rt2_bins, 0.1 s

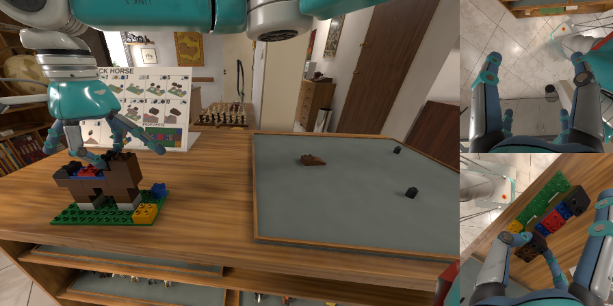R 484 -23 952, 0 -1 -100, 80 -59 1, 25, tips 0 -17 122, 98 0 106, 0 21 123, -98 0 106. L 306 326 1307, -1 0 -100, 0 -100 0, 126, tips 0 73 123, 73 0 123, 0 -73 123, -73 0 123. Base. Head -35 28. Camera 151 -53 1094, 72 -51 -46, -58 -82 0

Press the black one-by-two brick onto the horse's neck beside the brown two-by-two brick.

0 128 128 128 128 128 128 235 128 128 128 128 128 128 128 128 128 128 128 128 128 128 128 128 128 128 0 128 128 128 128 128 128 128 128 128 128 128 128 128 128 128 128 128
